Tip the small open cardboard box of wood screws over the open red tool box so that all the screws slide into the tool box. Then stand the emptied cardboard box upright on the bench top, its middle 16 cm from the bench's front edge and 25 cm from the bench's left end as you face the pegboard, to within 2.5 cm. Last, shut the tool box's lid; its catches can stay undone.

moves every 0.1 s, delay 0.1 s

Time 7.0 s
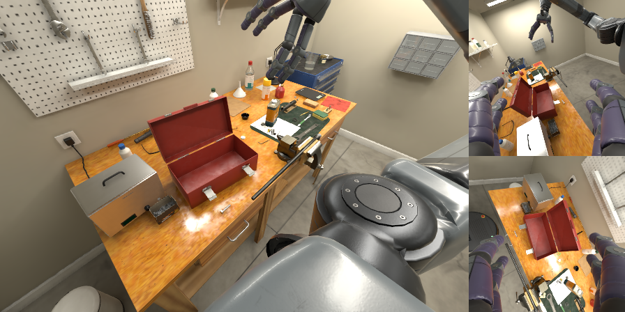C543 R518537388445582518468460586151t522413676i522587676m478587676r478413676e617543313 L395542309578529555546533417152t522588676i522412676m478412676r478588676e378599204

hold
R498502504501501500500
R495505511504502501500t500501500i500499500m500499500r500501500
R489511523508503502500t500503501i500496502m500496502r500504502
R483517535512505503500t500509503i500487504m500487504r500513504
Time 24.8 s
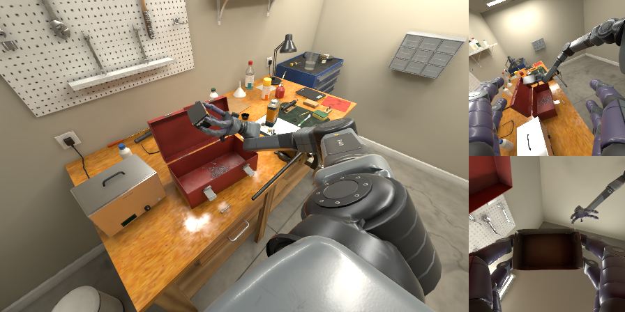C543 R466603416420450467538500408100t522440676i522560676m478563676r478437676e570585356 L395542309578529555546533417152t522588676i522412676m478412676r478588676e378600204

R501532500506500485500
R502545500508500479500
R501552500510500475500
R501553500511500474500
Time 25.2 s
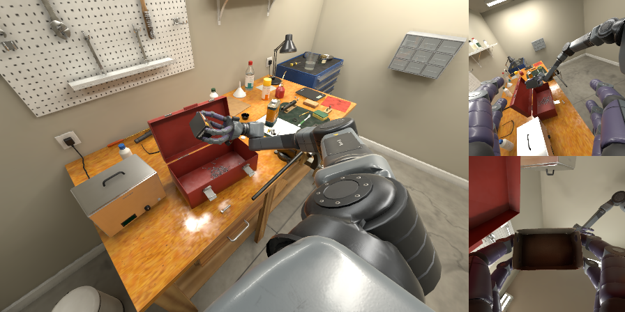C543 R466619415411472463538500408100t522440676i522560677m478563676r478437676e570585356 L395542309578529555546533417152t522588676i522412676m478412676r478588676e378600204

R501549499512500473500
R500542498512500471500
R498525496512499471500
R497510492513497472500
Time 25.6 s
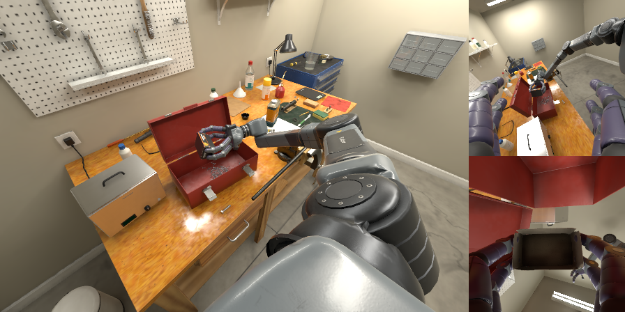C543 R466643415409518462539500408100t522440676i522560677m478563676r478437676e572581356 L395542309578529555546533417152t522588676i522412676m478412676r478588676e378600203

R492498483515493474500
R487493473516489476500
R483491465517486477500
R481492461517484478500e494482506
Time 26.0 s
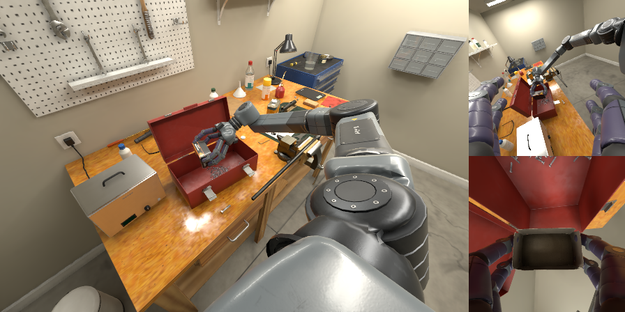C543 R463647408429560463548503412100t522440676i522560677m478563676r478437676e576571357 L395542309578529555546533417152t522588676i522412676m478412676r478588676e378600204

R480491459516483478500
R479491455517481476500
R478493455518480479500
R479498456518480482500
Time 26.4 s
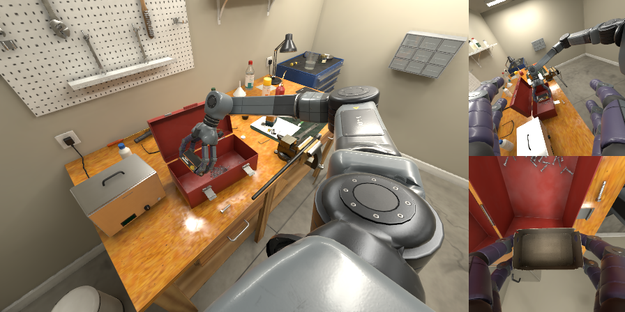C543 R456644390464588470570504428100t522440676i522560677m478563676r478437676e571564360 L395541309578529555546533417152t522588676i522412676m478412676r478588676e378599204

R480501455519478486500
R481504454520475490500
R481506454520474493500
R482508454519474493500e462494507
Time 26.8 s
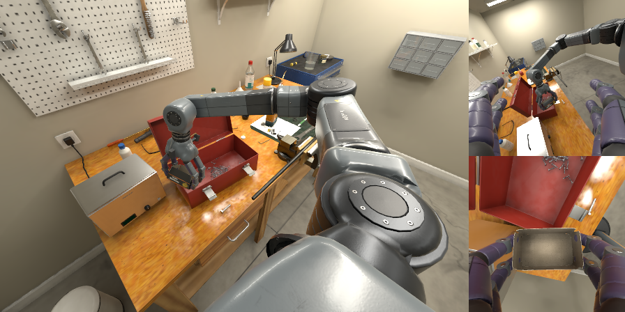C543 R448646372491599492590505457100t522440676i522560677m478563676r478437676e558561365 L395542309578529555546533417152t522588676i522412676m478412676r478588676e378599204

R483510455519475493500e457493506
R483513457519476494500
R487524466519478496500
R490535477517480499500
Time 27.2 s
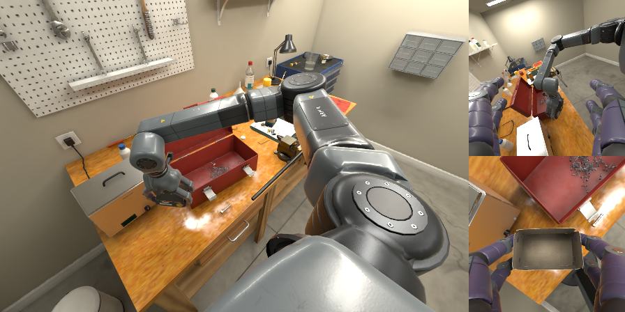C543 R440652354498598521600503496100t522440676i522560677m478563676r478437676e540560368 L395542309578529555546533417152t522588676i522412676m478412676r478588676e378600204

R496546485514484500500
R499551491512487501500e475516497
R500548496508491502500e481517496
R500541498504495501500e485518495
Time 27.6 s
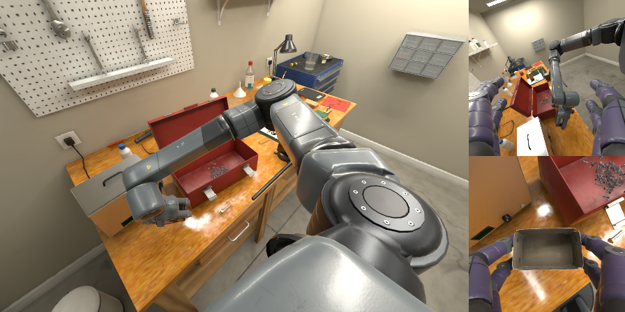C543 R437671348490590542597500522100t522440676i522560677m478563676r478437676e526565367 L395542309578529555546533417152t522588676i522412676m478412676r478588676e378599204

R501532498e490515496
R501524498e493511497
R502514500
R502507499
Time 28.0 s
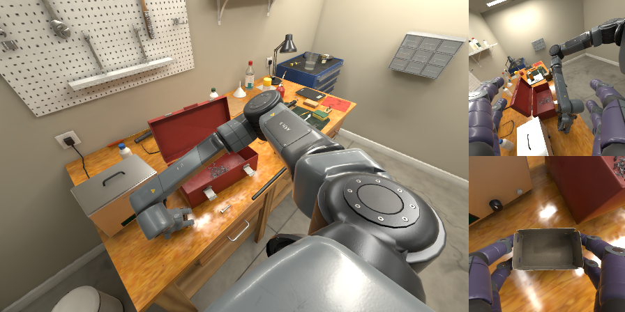C543 R436687347488588545596500527100t522440676i522560677m478563676r478437676e521572365 L395542309578529555546533417152t522588676i522412676m478412676r478588676e378599204

R501502500
hold
hold
hold
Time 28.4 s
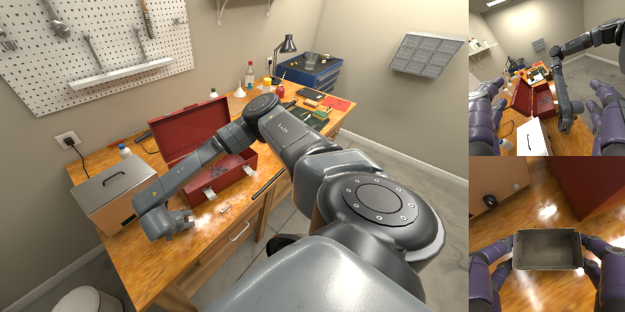C543 R437689347488589545596500527100t522440676i522560677m478563676r478437676e521573365 L395542309578529555546533417152t522588676i522412676m478412676r478588676e378599204

hold
hold
R500499501
hold
R501499500
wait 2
R500500500t500511500i500485500m500483500r500517500
R500499500t500502500i500497500m500497500r500503500
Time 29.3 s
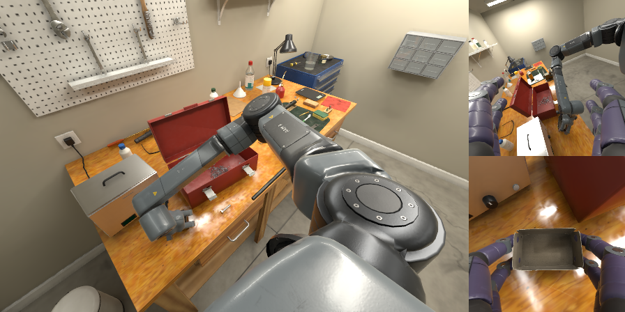C543 R437689348488589545596500527100t522440676i522560677m478563676r478437676e521573365 L395542309578529555546533417152t522588676i522412676m478412676r478588676e378599204

Rt500499500i500501500m500501500r500499500
R500499500500500500500t500498500i500502500m500502500r500498500
Rt500497500i500503500m500503500r500497500
Rt500493500i500506500m500506500r500494500
R501500499i500506500
